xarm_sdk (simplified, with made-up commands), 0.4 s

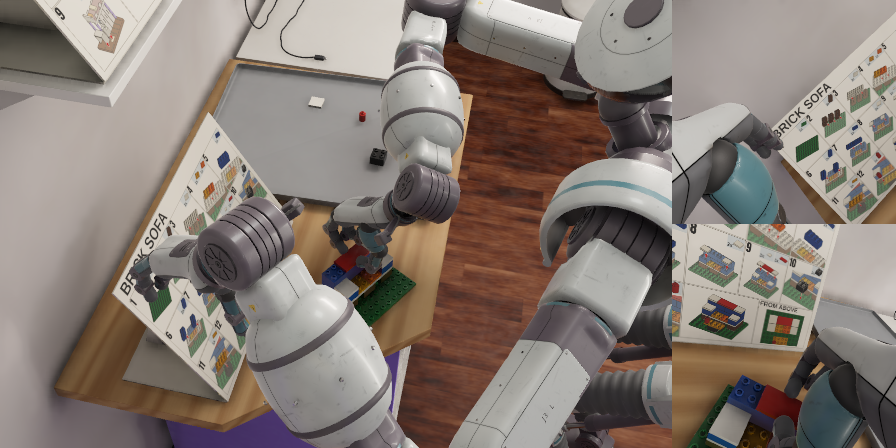R 515 255 67, 1 12 -99, 97 -26 -2, 13, tips 25 34 132, 26 79 134, 9 56 79. L 577 604 303, 0 0 -100, -100 0 0, 119, tips 21 14 152, 30 -130 154, 6 -130 154. Base. Camera 107 1064 1183, 32 -58 -75, -87 -49 1
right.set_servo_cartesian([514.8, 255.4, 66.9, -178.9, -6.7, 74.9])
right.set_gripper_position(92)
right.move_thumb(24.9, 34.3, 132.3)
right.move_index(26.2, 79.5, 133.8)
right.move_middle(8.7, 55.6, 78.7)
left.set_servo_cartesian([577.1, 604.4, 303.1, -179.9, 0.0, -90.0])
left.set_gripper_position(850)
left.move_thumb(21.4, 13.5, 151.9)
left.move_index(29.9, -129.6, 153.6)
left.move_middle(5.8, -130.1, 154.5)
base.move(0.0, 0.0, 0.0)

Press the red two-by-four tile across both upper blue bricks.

right.set_servo_cartesian([516.0, 255.3, 71.7, -178.9, -6.2, 75.0])
right.set_gripper_position(101)
right.move_thumb(24.9, 33.2, 132.5)
right.move_index(26.2, 80.4, 134.9)
right.move_middle(8.7, 55.6, 78.6)
left.set_servo_cartesian([578.5, 604.9, 302.5, -180.0, -0.1, -90.0])
